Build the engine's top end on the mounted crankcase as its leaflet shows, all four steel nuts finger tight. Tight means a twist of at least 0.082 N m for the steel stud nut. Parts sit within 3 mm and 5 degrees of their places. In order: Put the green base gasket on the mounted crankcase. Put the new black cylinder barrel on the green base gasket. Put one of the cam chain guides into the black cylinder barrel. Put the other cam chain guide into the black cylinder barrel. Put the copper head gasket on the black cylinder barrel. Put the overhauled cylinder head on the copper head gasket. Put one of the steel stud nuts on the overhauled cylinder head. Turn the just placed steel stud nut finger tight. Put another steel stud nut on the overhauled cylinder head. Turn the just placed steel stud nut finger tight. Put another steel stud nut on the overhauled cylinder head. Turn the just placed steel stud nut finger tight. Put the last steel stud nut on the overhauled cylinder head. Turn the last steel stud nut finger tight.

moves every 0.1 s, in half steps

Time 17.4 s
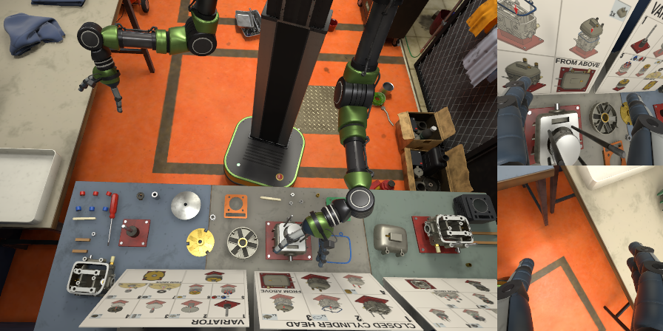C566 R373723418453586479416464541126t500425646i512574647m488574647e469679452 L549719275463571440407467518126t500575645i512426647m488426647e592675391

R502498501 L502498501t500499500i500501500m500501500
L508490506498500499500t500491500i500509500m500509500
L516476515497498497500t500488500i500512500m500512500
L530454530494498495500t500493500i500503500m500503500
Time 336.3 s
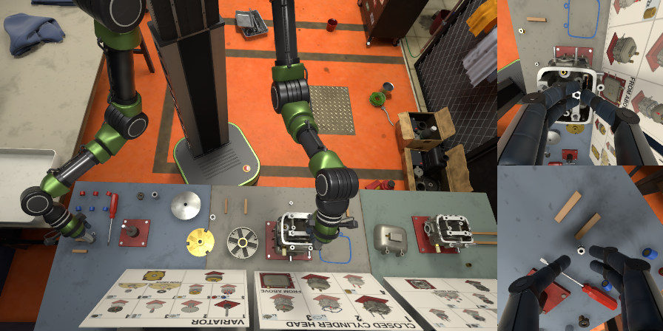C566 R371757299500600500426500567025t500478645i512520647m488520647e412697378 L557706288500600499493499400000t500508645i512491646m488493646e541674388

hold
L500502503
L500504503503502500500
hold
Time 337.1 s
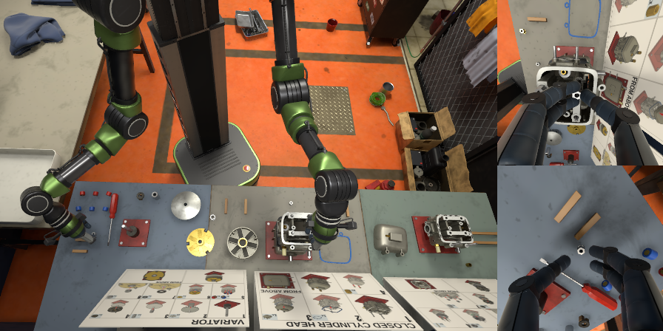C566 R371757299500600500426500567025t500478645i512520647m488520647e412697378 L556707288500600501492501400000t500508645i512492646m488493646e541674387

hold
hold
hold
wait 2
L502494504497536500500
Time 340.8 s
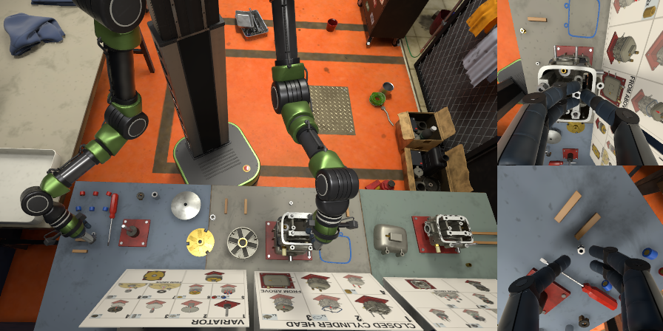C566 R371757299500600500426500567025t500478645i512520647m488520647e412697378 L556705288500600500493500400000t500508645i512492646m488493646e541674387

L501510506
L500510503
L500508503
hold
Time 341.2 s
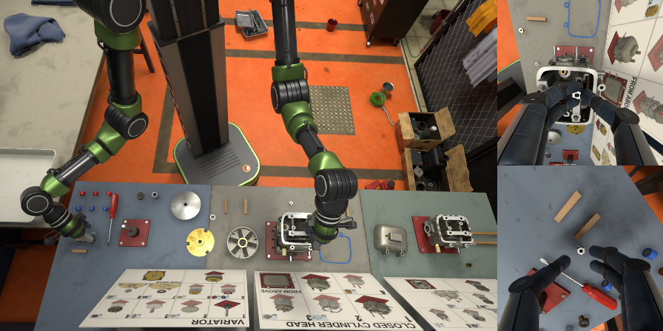C566 R371757299500600500426500567025t500478645i512520647m488520647e412697378 L556707288500600500493500400000t500509645i512492646m488493646e541674388

hold
L499502504500544500500
L499502504500588500500
L498502506500622500500
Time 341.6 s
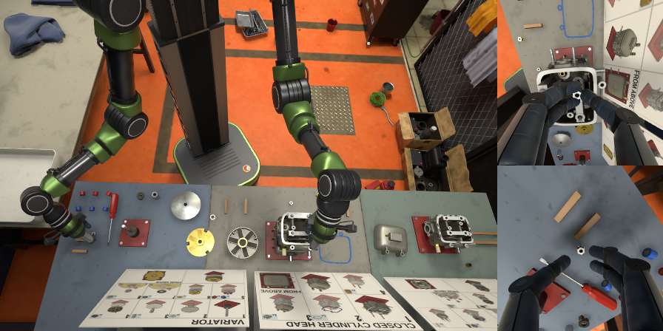C566 R371757299500600500426500567025t500478645i512520647m488520647e412697378 L556707289501600500472500404000t500509645i512492646m488494646e542673387

L498502506500632500500
L498502506500636503500
L498502506500636503500
L499502507500636503500
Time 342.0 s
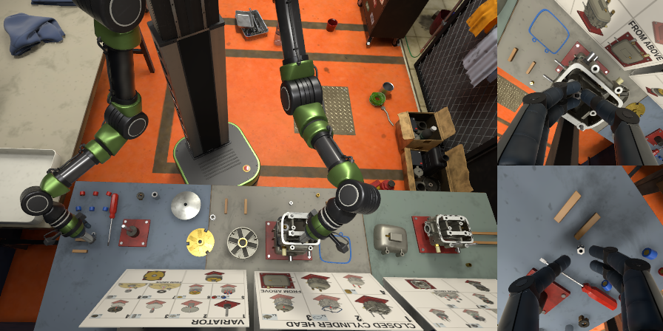C566 R371757299500600500426500567025t500478645i512520647m488520647e412697378 L556707289501600500417501444000t500509645i512492646m488494646e547664380

L499500507500628503500
L501500506500590503500
L499500504500548503500
L500500503500518503500
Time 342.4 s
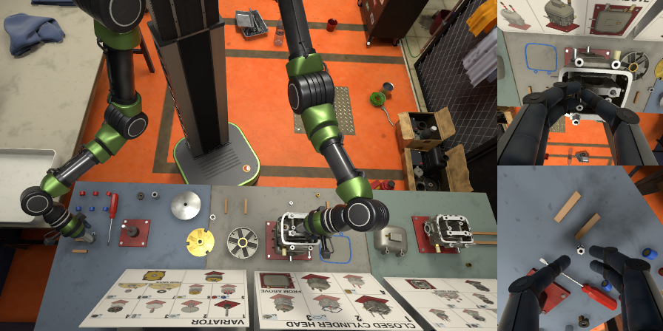C566 R371757299500600500426500567025t500478645i512520647m488520647e412697378 L555707289500600500400500508000t500509645i512492646m488494646e550651372

hold
hold
hold
L500498503
L500494503
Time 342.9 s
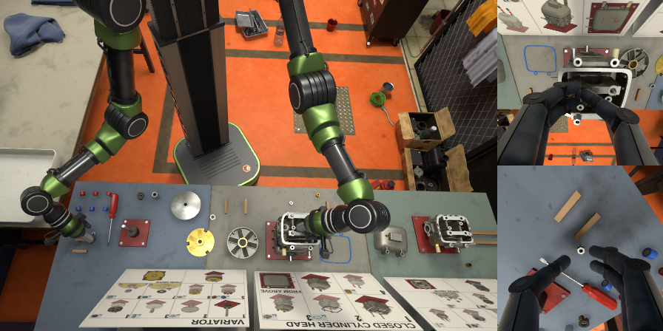C566 R371757299500600500426500567025t500478645i512520647m488520647e412697378 L555707290500600500401500511000t500509645i512492646m488494646e550649371

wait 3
Lt500497499i500502499m500502499
Lt500500499i500501500m500501500
Lt500502500i500499500m500499500
Lt500503500i500497500m500497500
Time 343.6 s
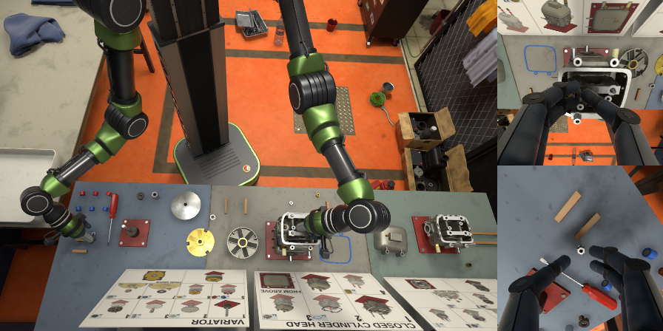C566 R371757299500600500426500567025t500478645i512520647m488520647e412697378 L555707290500600500401500511001t500510645i512491647m488493647e550650371

Lt500504500i500496500m500496500
Lt500507500i500492500m500491500
Lt500508500i500491500m500488500
Li500494500m500489499
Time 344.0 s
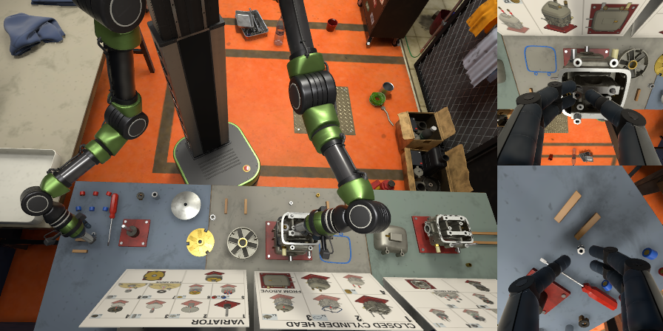C566 R371757299500600500426500567025t500478645i512520647m488520647e412697378 L555706289500600500401500511015t500517645i512484647m488485647e550650371

Lm500494500
Lm500499500
L503498505500478500500m500502500
L509500505500438500500m500502500
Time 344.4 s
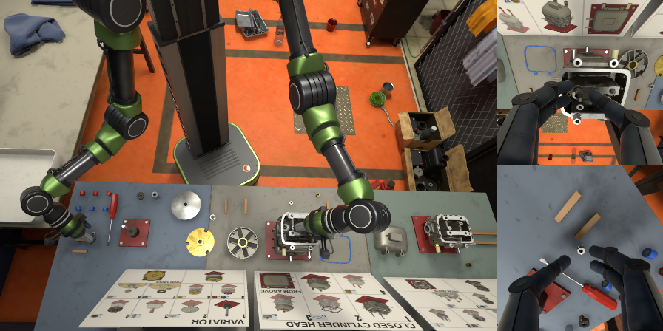C566 R371757299500600500426500567025t500478645i512520647m488520647e412697378 L555706289500600500400500508022t500520645i512481647m488480646e550650372

L512500505500402500500
L513500506500382500500
L509498505497400500500
L503498505497438500500
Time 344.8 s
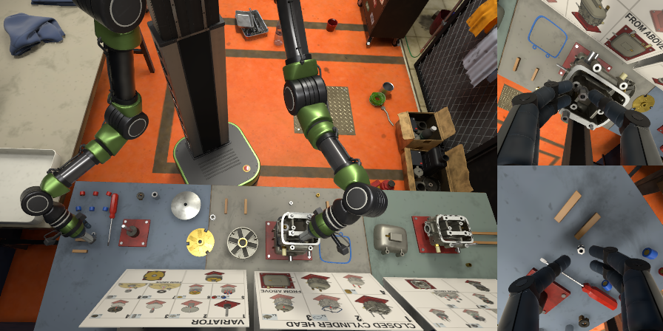C566 R371757299500600500426500567025t500478645i512520647m488520647e412697378 L558707289500600500414500450022t500520645i512481647m488481646e548664380

hold
hold
hold
hold
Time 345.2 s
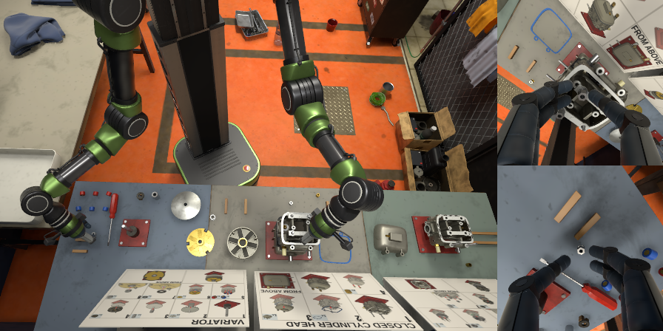C566 R371757299500600500426500567025t500478645i512520647m488520647e412697378 L557707289500600500420500440022t500520645i512481647m488481646e548666382

L506498515
L508498525
L508498528
L508500525
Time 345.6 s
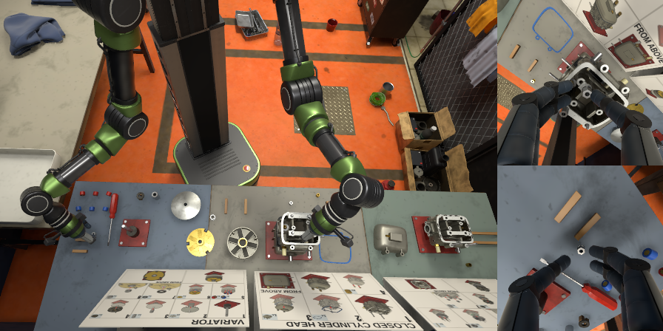C566 R371757299500600500426500567025t500478645i512520647m488520647e412697378 L558707292500600499420500440025t500523646i512481647m488481646e548669384

L509500520t500496499
L512502517t500495499
L513502516t500493499
L515502513
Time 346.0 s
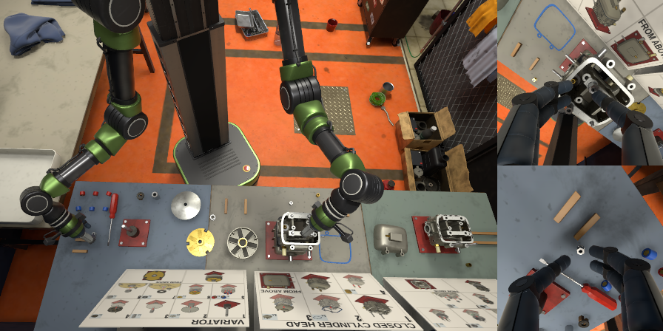C566 R371757299500600500426500568025t500478645i512520647m488520647e412697378 L559707294500600499419500441027t500525646i512481647m488481646e548670386

L518502510t500491498
L522500505t500491498
L523498498
L521498494t500497499
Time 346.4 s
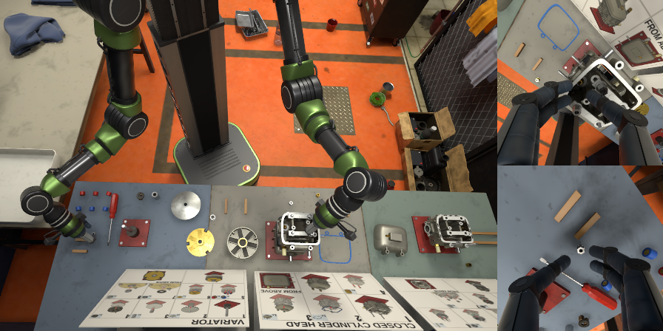C566 R372757299500600500426500567025t500478645i512520647m488520647e413697378 L562707296500600500420500441018t500516645i512481647m488481646e549670386

L515498489t500502500
L510498488t500504501
L503496487t500505501
L497498487t500506502
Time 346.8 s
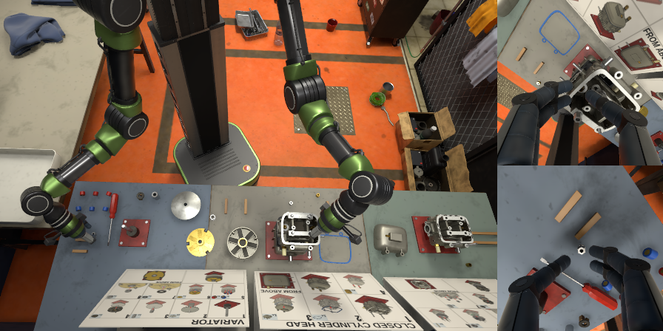C566 R372757299500600500426500567025t500478645i512520647m488520647e413697378 L564707293500600500420500440018t500516644i512481647m488481646e550668384

L492500488t500506502
L489500488t500507502
L485500493t500508502
L484500497
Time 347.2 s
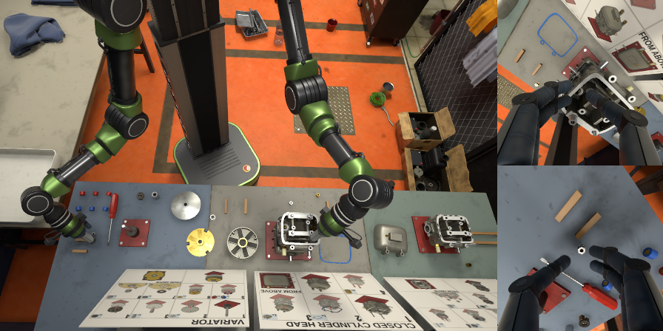C566 R372757299500600500426500567025t500478645i512520647m488520647e412697378 L563707290500600500420500440018t500517645i512481647m488481646e550666382

L482500503t500509502
L482498506
L485498511
L487498515t500501500
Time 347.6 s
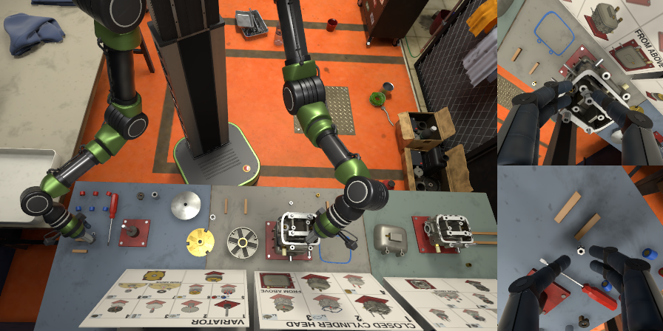C566 R371757299500600500426500568025t500478645i512520647m488520647e412697378 L560707290500600500420500440028t500526647i512481647m488481646e549667383

L492498516t500498499
L494498516t500496499
L499500517t500495499
L500500518t500494499
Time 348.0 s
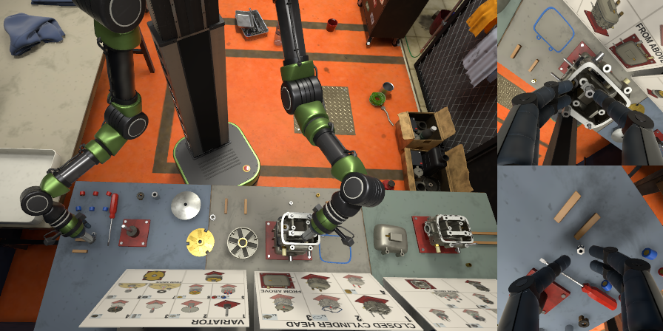C566 R371757299500600500426500567025t500478645i512520647m488520647e412697378 L559707292500600499420500440028t500526647i512481647m488481646e548669384

L504500517t500493499
L507500516t500492498
L511500515t500491498
L515502513t500490498
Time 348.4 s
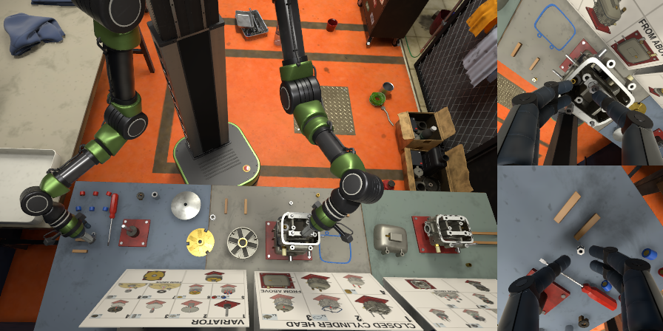C566 R371757299500600500426500567025t500478645i512520647m488520647e412697378 L559707294500600500419500441026t500525646i512481647m488481646e548671386

L518502510t500490498
L522500505t500491498
L520498498
L518498494
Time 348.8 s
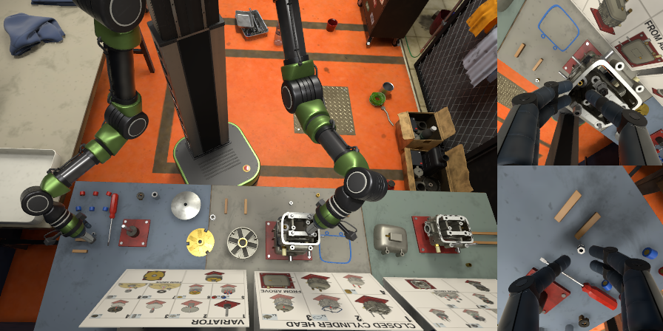C566 R372757299500600500426500567025t500478645i512520647m488520647e413697378 L562707295500600500420500440017t500515644i512481647m488481646e549670386

L513498490t500503501
L509498489t500505501
L504496485t500506501
L499498486t500507501
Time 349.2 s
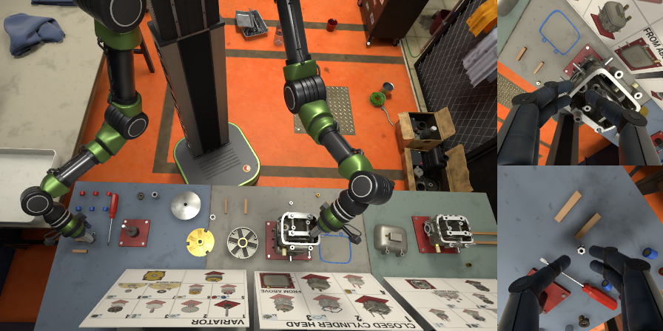C566 R372757299500600500426500567025t500478645i512520647m488520647e413697378 L564707293500600500420500440017t500516644i512481647m488481646e550668384

L493500486t500507501
L488500490t500507502
L485500493t500507502
L484500497t500508502
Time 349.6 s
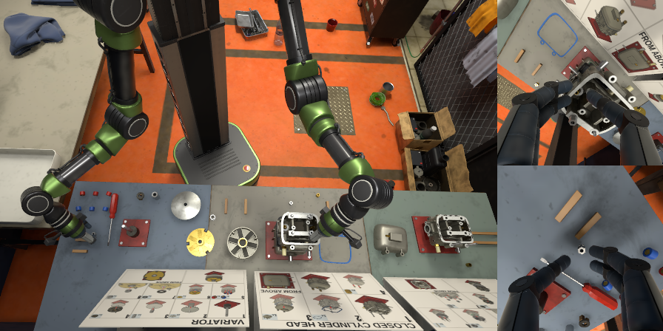C566 R372757299500600500426500567025t500478645i512520647m488520647e412697378 L563707290500600499420500440019t500518644i512481647m488481646e550666382

L482500503t500508502
L482498506t500507502
L485498511
L486498514t500501500
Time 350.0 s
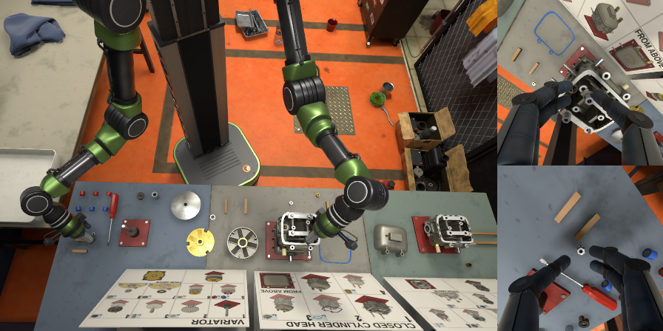C566 R371757299500600500426500568025t500478645i512520647m488520647e412697378 L560707290500600500420500440028t500526647i512481647m488481646e549667383

L485500509t500498500
L484500500t500496499
L487502497t500495499
Lt500496499
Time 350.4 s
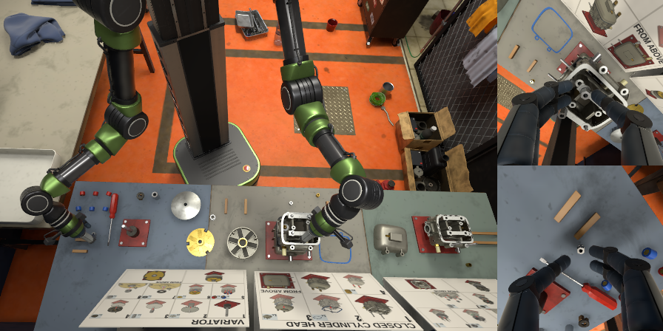C566 R371757299500600500426500567025t500478645i512520647m488520647e412697378 L558707291500600500420500440025t500523646i512481647m488481646e548667383

Lt500497499
hold
hold
L504494514
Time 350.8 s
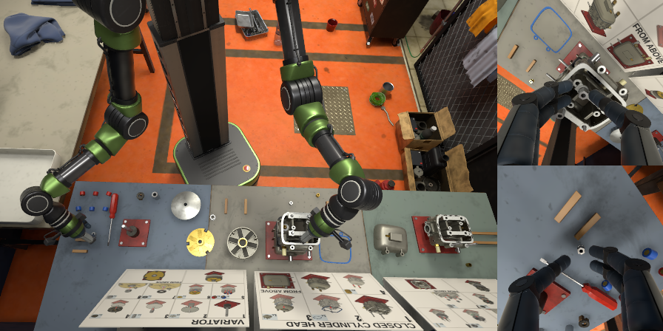C566 R371757299500600500426500567025t500478645i512520647m488520647e412697378 L557707290500600500420500440022t500521645i512481647m488481646e547667383

L508492522
L510494526
L509498523
L510500519t500496500
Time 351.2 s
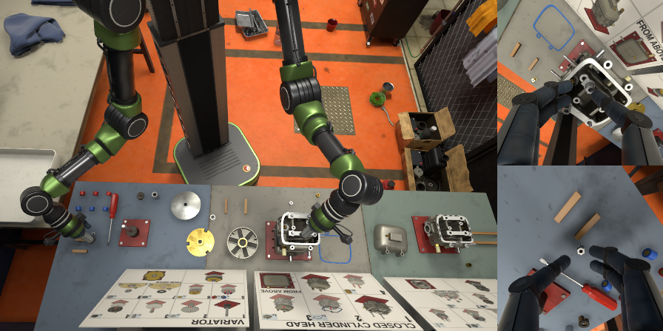C566 R371757299500600500426500567025t500478645i512520647m488520647e412697378 L558706293500600499420500441025t500524646i512481647m488481646e548670385

L511500515
L514502511t500494499
L518502510t500493498
L521502506t500493498
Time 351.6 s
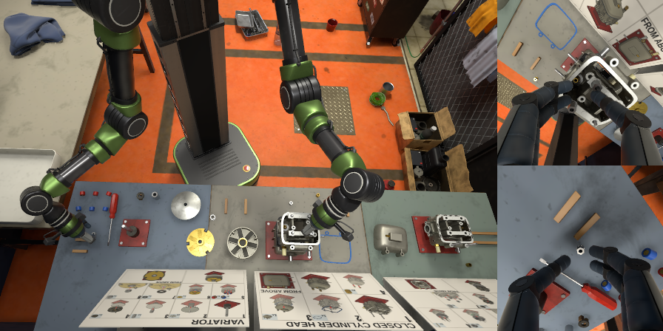C566 R371757299500600500426500567025t500478645i512520647m488520647e412697378 L559707295500600500419500441024t500522646i512481647m488481646e548671386

L522500502t500493498
L522498495
L519498490
L511500486
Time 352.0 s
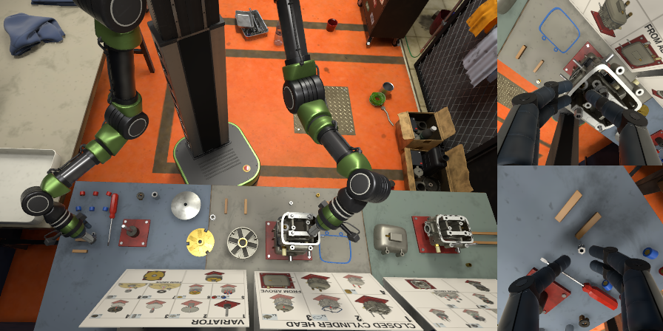C566 R372757299500600500426500567025t500478645i512520647m488520647e413697378 L563707294500600500420500440017t500516644i512481647m488481646e550669386

L504498485t500502501
L499498486t500503501
L495498488t500504501
L490500490t500506502
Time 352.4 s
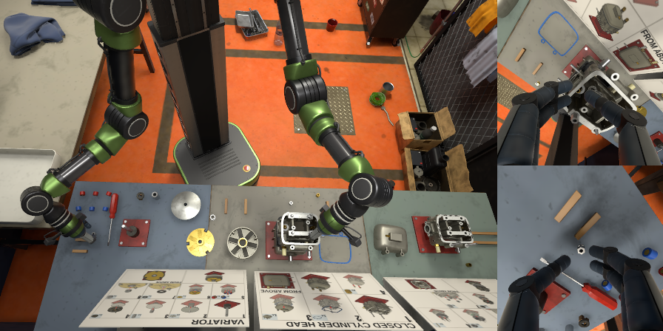C566 R372757299500600500426500567025t500478645i512520647m488520647e412697378 L563707292500600500420500440016t500514644i512481647m488481646e550667383

L489500491t500507502
L485500496t500508502
L484498500t500509502
L481498505t500510503
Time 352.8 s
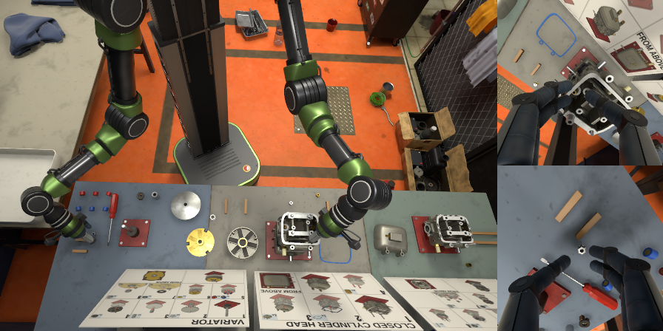C566 R372757299500600500426500567025t500478645i512520647m488520647e412697378 L562707290500600499420500440018t500517644i512481647m488481646e550666382

L480498509t500511503
L480498515
L484500520
L492498519
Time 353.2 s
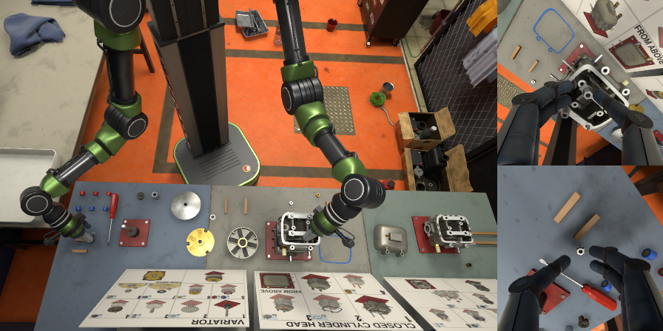C566 R371757299500600500426500568025t500478645i512520647m488520647e412697378 L559706291500600500420500440028t500527647i512481647m488481646e548668383

L499500517t500497499
L502502517t500495499
L503502515t500494498
L506500515t500492498
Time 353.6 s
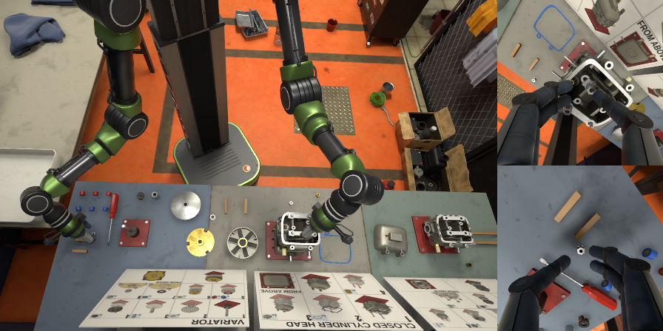C566 R371757299500600500426500567025t500478645i512520647m488520647e412697378 L558707293500600499420500441027t500526647i512481647m488481646e548670385

L509500515t500492498
L513500513t500491498
L517502511t500491498
L521500506t500491498
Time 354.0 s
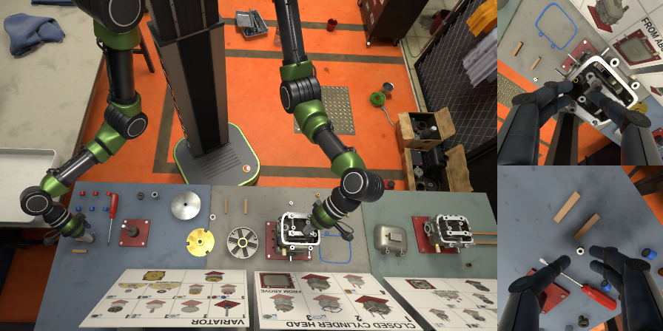C566 R371757299500600500426500567025t500478645i512520647m488520647e412697378 L559707296500600500419500441022t500520646i512481647m488481646e548671386

L523500501t500492498
L521498494
L515500491t500500499
L509498489t500504501
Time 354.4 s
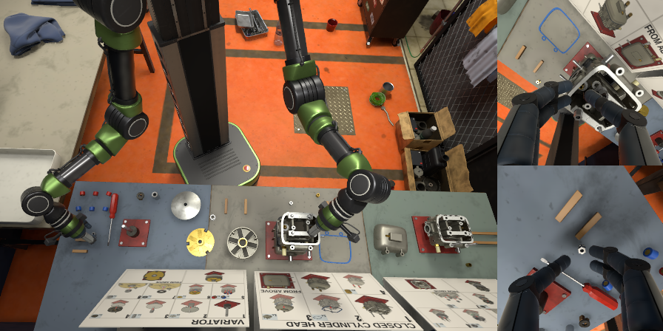C566 R372757298500600500426500567025t500478645i512520647m488520647e413697378 L563707294500600500420500440016t500515644i512481647m488481646e550669385

L505496488t500505501
L500496487t500506502
L496498486t500506502
L492500488t500507502
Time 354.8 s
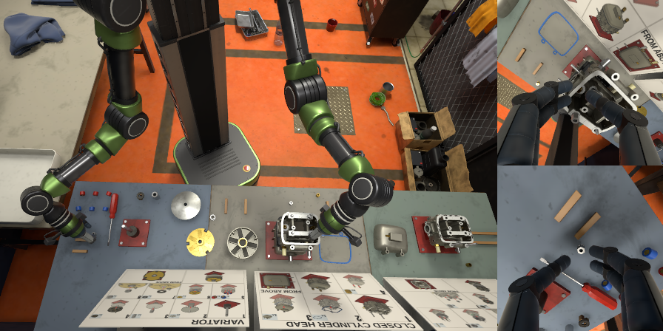C566 R372757299500600500426500567025t500478645i512520647m488520647e413697378 L564707292500600500420500440017t500516644i512481647m488481646e550667383

L488500490t500508502
L484500494t500508502
L482500500t500509502
L482498506t500508502
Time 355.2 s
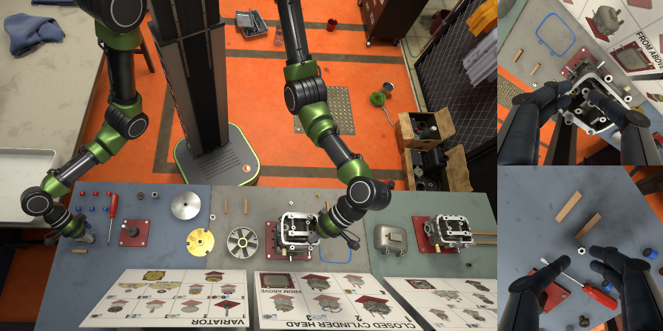C566 R372757299500600500426500567025t500478645i512520647m488520647e412697378 L562707290500600499420500440023t500522646i512481647m488481646e550666382

L483498512t500506502
L486498514
L490498515t500499500
L488498508t500497500
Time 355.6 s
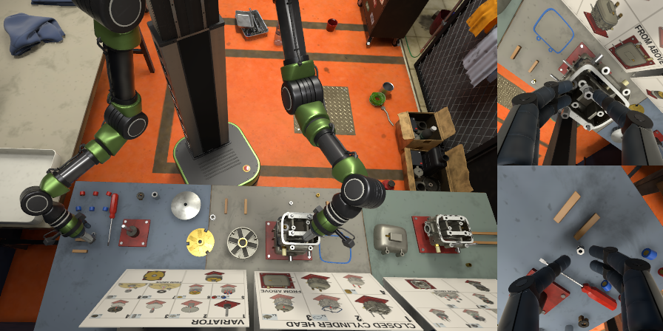C566 R371757299500600500426500568025t500478645i512520647m488520647e412697378 L559706291500600500420500440028t500526647i512481647m488481646e548668383

L483502502t500496499
Lt500495499
L492502501t500496499
hold
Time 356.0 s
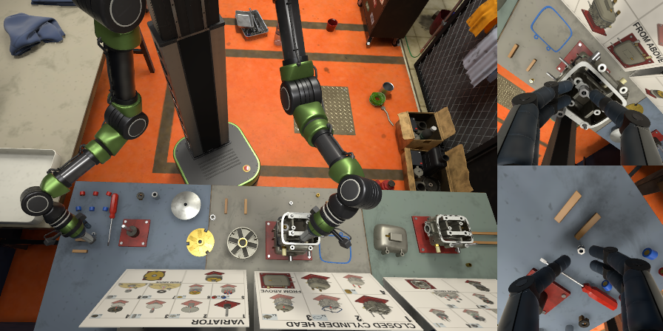C566 R371757299500600500426500567025t500478645i512520647m488520647e412697378 L557707291500600500420500440023t500521646i512481647m488481646e547668383

hold
hold
L507498514
L512496520
L515498523
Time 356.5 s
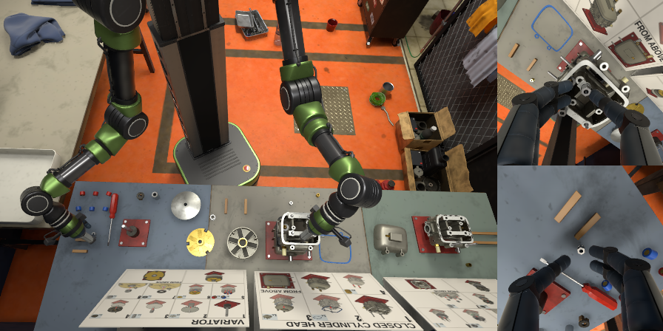C566 R371757299500600500426500567025t500478645i512520647m488520647e412697378 L557707292500600500420500440023t500522646i512481647m488481646e547669384

L515498520t500498499
L514500517
L515500513t500495498
L516500508
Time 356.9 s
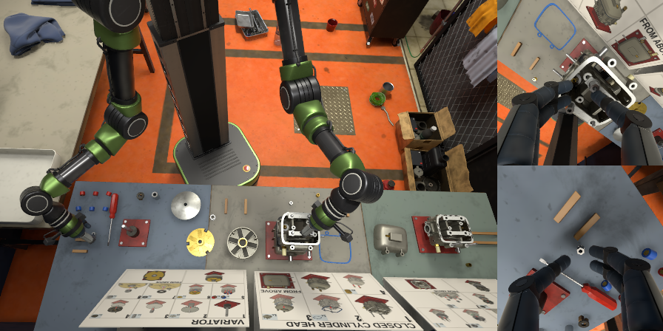C566 R371757299500600500426500568025t500478645i512520647m488520647e412697378 L559707295500600500419500441025t500524646i512481647m488481646e548671386

L519500505t500494498
L522500502t500494498
L523498498t500494499
L522498489t500496499
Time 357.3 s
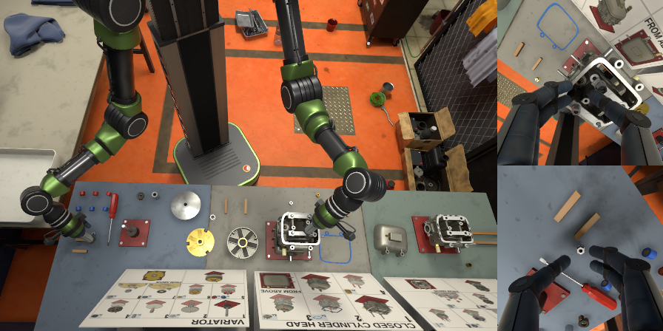C566 R371757299500600500426500567025t500478645i512520647m488520647e413697378 L561707296500600500419500441021t500519645i512481647m488481646e549670386

L520498482t500497500
L510498482t500502501
L501498486
L493498489t500505501
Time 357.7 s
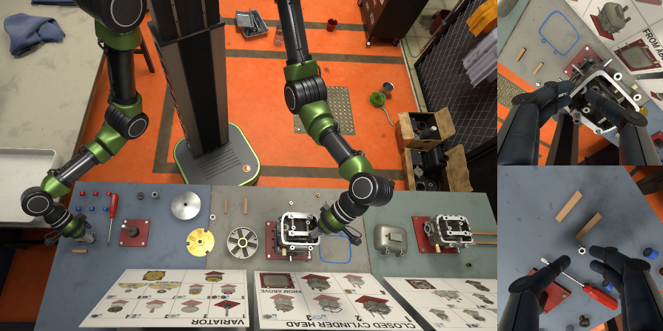C566 R372757298500600500426500567025t500478645i512520647m488520647e413697378 L564707292500600500420500440017t500516644i512481647m488481646e550667384

L489498491t500505502
L486498491t500507502
L485500493t500508502
L483500499t500509502
